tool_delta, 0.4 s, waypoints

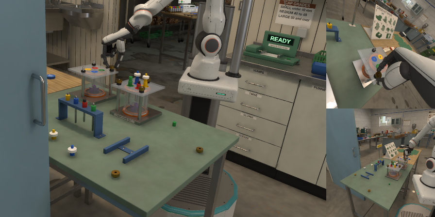R -212 433 1601, -1 100 1, -100 -1 3, 8, tips 14 45 177, 29 86 179, 10 63 99, -14 58 88, -31 58 79. Base. Camera 611, 4 37 93, 99 -11 0

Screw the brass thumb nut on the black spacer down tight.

R500500499501500500505t508496500i494504500m500500500r500500499l500500499 B501500500
